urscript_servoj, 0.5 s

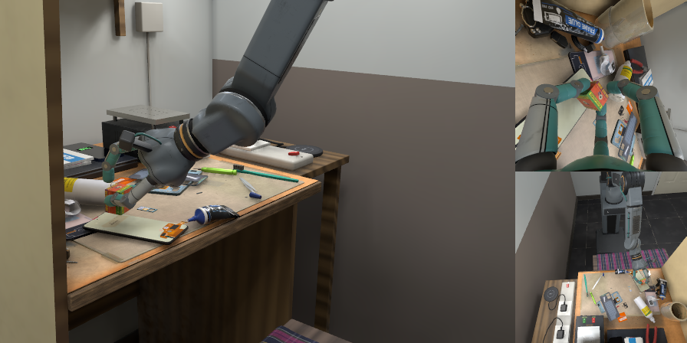R joints -6 64 86 -17 -33 83, 812 130 71, 78 28 -55, 55 -72 42, 32, tips 0 -27 146, 16 9 143, -23 13 146. Torso joints 517. Camera 166 614 341, 57 -76 -29, -79 -61 3
servoj([-0.1048, 1.1238, 1.4992, -0.2886, -0.5739, 1.4475])
rq_move(198)
set_thumb([0.000, -0.027, 0.146])
set_index([0.016, 0.009, 0.143])
set_middle([-0.023, 0.013, 0.146])
set_torso([0.517])

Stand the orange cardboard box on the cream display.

servoj([-0.1104, 1.1635, 1.4730, -0.2746, -0.5572, 1.4184])
rq_move(225)
set_thumb([0.000, -0.021, 0.144])
set_middle([-0.018, 0.006, 0.143])
